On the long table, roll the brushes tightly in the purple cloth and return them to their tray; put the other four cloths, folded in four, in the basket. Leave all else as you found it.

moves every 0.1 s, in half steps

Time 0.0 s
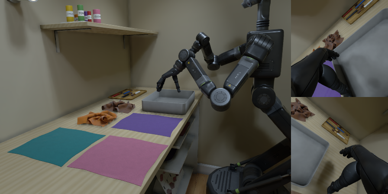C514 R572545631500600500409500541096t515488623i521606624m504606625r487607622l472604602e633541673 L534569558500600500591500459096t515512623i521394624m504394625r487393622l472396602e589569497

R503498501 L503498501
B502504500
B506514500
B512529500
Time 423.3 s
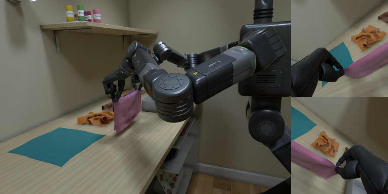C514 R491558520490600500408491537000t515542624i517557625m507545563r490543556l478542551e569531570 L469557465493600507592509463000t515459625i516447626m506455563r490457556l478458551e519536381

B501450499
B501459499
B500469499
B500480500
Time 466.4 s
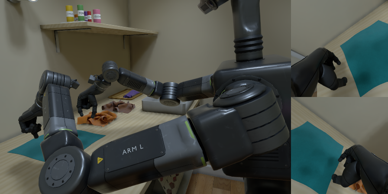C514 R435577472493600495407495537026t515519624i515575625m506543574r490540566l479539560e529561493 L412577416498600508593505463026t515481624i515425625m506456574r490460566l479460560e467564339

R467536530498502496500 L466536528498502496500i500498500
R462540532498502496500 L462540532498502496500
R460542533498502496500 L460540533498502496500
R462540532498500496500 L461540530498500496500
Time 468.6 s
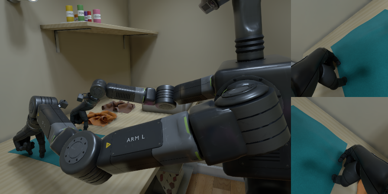C514 R421598483498600493408501538025t515518625i515573625m506543574r490540566l479539560e523562484 L398598428503600507592500462024t515480624i514425625m506456574r490460566l479460560e470563355

Rt500505500i500496500 Li501505500
Rt500505500i500496500 Lt501496500
Rt500506500i500496500 Li500505500
Ri500495500 Lt500495500
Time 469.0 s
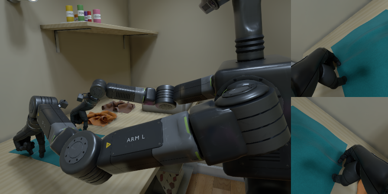C514 R421598483498600493408501538021t515520625i515570625m506543574r490540566l479539560e523562484 L398598428503600507592500462021t515478624i515428625m506456574r490460566l479460560e470563355

Rt501507499i500495500 Li500505500
Rt500507499i500495500 Lt500495500i500505500
Ri500495500 Lt500495500i500505500
Rt500504500i500495500 Lt500495500i500506500
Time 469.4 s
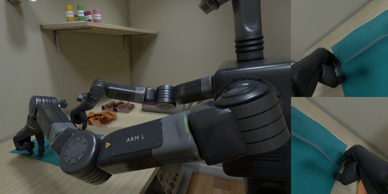C514 R421598483497600493408500538013t515526624i515565626m506543574r490540566l479539560e523562484 L398598428503600507592500462015t515474625i515431626m506456574r490460566l479460560e470563355

Rt500503500i500494500 Lt500495500i500506500
Rt500504500i501494500 Lt501495500i501506500
Rt500504500i501494500 Lt500495500i501507500
Rt500504500i501494500 Lt500495500i501507500
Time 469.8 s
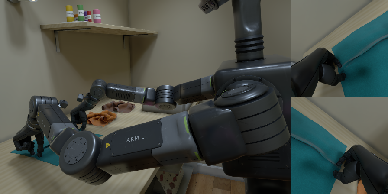C514 R421598483497600493408500538007t515530624i516559626m506543574r490540566l479539560e523563484 L398598428502600507592500462007t515468625i515436626m506456574r490460566l479460560e470563355

Rt500504500i501493500 Lt500495500i501508500
Rt500505500i501493499 Lt500495499i500503499
Rt500505500i501492498 Lt500494500
Rt500505500i500496499
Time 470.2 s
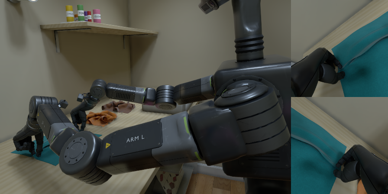C514 R421598483497600493408500538001t515533625i516554626m506543574r490540566l479539560e523563484 L398598428503600507592500462000t515463625i516440625m506456575r490460566l479460560e470563355

Rt500506498i501493498 Lt500495500
Rt501516494i503482493m500500497r500500498l500501498 Lt500494500
Rt503526489i506472487r500500497l500500497 Lt500493498i500504499
Rt504528488i506470485m500500497r500500497l501500497 Lt502483493i503515495m500500497r500500498l500500498
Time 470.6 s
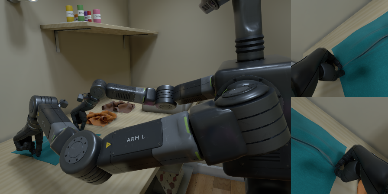C514 R421598483497600493408500538000t514536623i517551625m506543572r490540564l479539557e523563484 L399598428503600506592499462000t515459625i516440625m506456575r490460566l479460560e470563355

Ri506472485m500500497r500500497l501500497 Lt503475488i505525490r500500497
Rm500500497r500500497 Lt503473486i505526488m500500497l500500497
Rm500500497r500500497l500500498 Lt503473487m500500497r500500497
Ri506472485m500500497r500500497l500500498 Lm500500497r500500497l501500498
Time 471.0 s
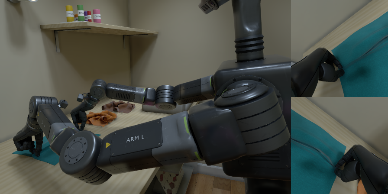C514 R421598483497600493408500538000t514537623i517551625m507544568r490540561l479539555e523563484 L398598428503600507592500462000t516458624i516442625m506456570r490460562l479460556e470563355

Rm500500497l500500498 Lm500500497l501499498
Rm500500497r500501497l500501498 Lm500500497r500500497l500499498
Rm500500497 Lm500500497l500500498
Rm500501498l500501499 Lm500500497r500499497l500500498
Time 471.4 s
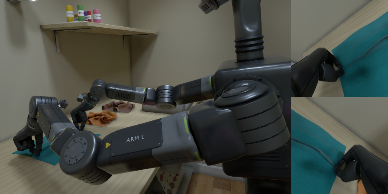C514 R421598483497600493408500538000t514537623i517551625m507544565r491540558l479540552e523563484 L398598428503600507592500462000t516458624i516442625m507456567r491460559l479460554e470563355

R504508498m500501498r499501499l500501499 L503510497m500500497l500499498
R504496498m500501499e500496491 L503498497m500500497r499499498l500499498e507494506
R504478498r500501499l500501499e500482480 L503480497498500501500r499499499e516480513
R504456498r500501499e501466471 L503456497l500499499e521462519
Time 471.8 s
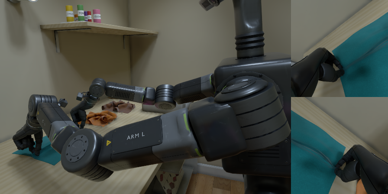C514 R421596483498600493408501538000t514536624i517551625m507545563r490541557l478541551e523561482 L398596428503600506592499462000t516458624i516443625m507455564r490459557l478459552e471562356

R504438500501500502500r500502499e499456468 L505436496501500502500m500499499r500498499e523448523
R506440498e496450467 L505438496e521442524
R504452498e498448470 L503452497e520440522
R502460499e496446471 L502460499e518440521
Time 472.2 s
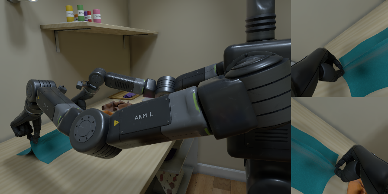C514 R422584483497600493408500538000t514536624i517551625m507545563r490543556l478542551e523552477 L399584427503600506592500462000t516458624i516443625m507454563r490457556l478458551e475551360

R500458500e497444473 L500460500e518438521
R502456499e497444473 L502458499e518438521
R504458498e496444471 L503460497e518438521
R504466498e496444471 L504466498500500500500e518438523
